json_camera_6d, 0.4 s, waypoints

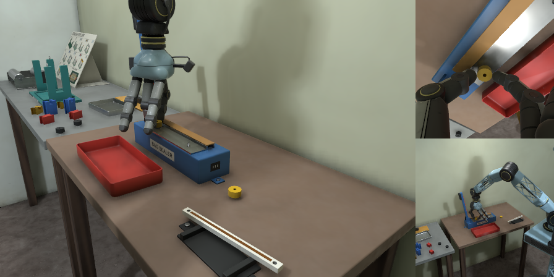R -137 -57 855, -2 93 36, -23 35 -91, 27, tips 0 -26 176, 30 121 160, 0 24 178, -30 122 160. Camera 355, 1 -93 -36
{"arm": {"position": [-0.137, -0.057, 0.855], "rotation": [0.973, 0.104, -0.208, -0.231, 0.345, -0.910], "gripper": 0.027, "thumb": [0.000, -0.026, 0.176], "index": [0.030, 0.121, 0.160], "middle": [0.000, 0.024, 0.178], "ring": [-0.030, 0.122, 0.160]}}

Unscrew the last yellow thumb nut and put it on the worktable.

{"arm": {"position": [-0.137, -0.055, 0.856], "rotation": [0.988, 0.069, -0.137, -0.152, 0.353, -0.923], "gripper": 0.008, "thumb": [0.000, -0.019, 0.174], "index": [0.030, 0.121, 0.160], "middle": [0.000, 0.010, 0.174], "ring": [-0.030, 0.121, 0.160]}}
